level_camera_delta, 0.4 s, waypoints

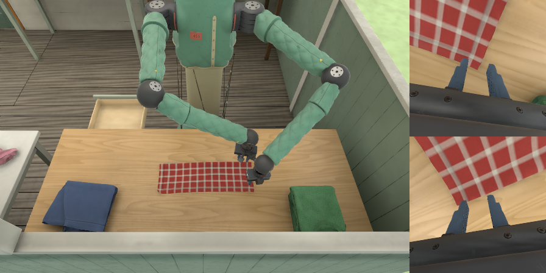R 215 1226 713, -2 100 3, -98 -2 19, 35. L 260 1235 579, -6 100 4, 99 5 12, 34. Base. Camera 2116, 0 82 57, 100 -1 0

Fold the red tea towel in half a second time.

R543511502497479505500 L499504501495515500500 B500500500
